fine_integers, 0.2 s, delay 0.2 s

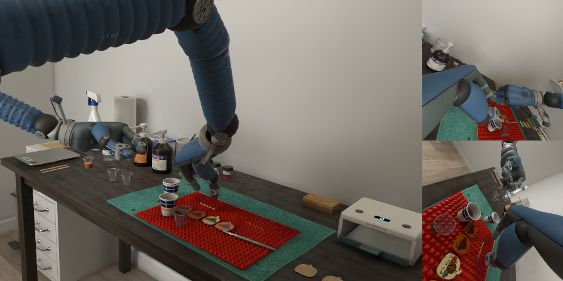R 869 -21 836, 49 2 -87, 1 100 3, 28, tips 26 37 199, 28 112 199, 11 70 120, -18 65 106. L 734 160 940, 0 -97 -26, -100 0 0, 6, tips 26 -52 198, 29 -98 200, 11 -70 120, -18 -64 106. Camera -22 -790 1288, 74 63 -24, 66 -75 6
86926,-2119,83639,292,26264,372,2801,2601,3701,19854,2762,11200,19939,1067,6984,11963,-1839,6466,10622,73393,16045,93980,13973,-14023,10725,617,2641,-5171,19818,2880,-9790,20024,1102,-6967,11991,-1827,-6443,10644

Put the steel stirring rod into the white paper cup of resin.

87607,-2141,79974,302,26151,423,2759,2585,3714,19854,2707,11197,19925,1038,6992,11911,-1840,6489,10667,73448,16043,93935,13965,-14033,10737,657,2646,-5149,19822,2894,-9782,20021,1099,-6970,12007,-1834,-6430,10694
